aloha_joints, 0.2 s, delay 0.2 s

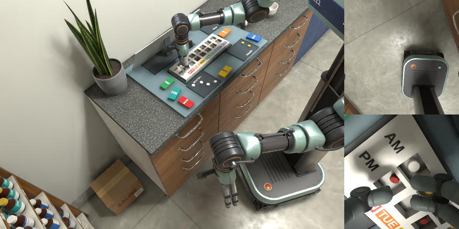R joints 11 22 83 18 -94 89, 476 -393 56, 1 -5 -100, -3 -100 5, 17, tips 0 -18 130, 12 17 131, -12 16 130. L joints 20 1 87 1 -108 90, 522 241 124, 0 0 -100, 0 -100 0, 126, tips 0 75 145, 12 -74 147, -12 -74 147. Torso joints 932. Base. Camera 651 485 918, -4 -57 -82, -96 25 -13
[0.357, 0.012, 1.525, 0.011, -1.882, 1.570, 1.00, 0.000, 0.075, 0.145, 0.012, -0.074, 0.147, -0.012, -0.074, 0.147, 0.190, 0.377, 1.452, 0.320, -1.637, 1.557, 0.13, 0.000, -0.018, 0.130, 0.012, 0.017, 0.131, -0.012, 0.016, 0.130, 0.932, 0.000, 0.000, 0.000]

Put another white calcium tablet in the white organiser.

[0.358, 0.011, 1.524, 0.010, -1.881, 1.570, 1.00, 0.000, 0.075, 0.145, 0.012, -0.074, 0.147, -0.012, -0.074, 0.147, 0.055, 0.155, 1.688, 0.109, -1.750, 1.748, 0.14, 0.000, -0.018, 0.130, 0.012, 0.017, 0.131, -0.012, 0.016, 0.131, 0.932, 0.000, 0.000, 0.000]
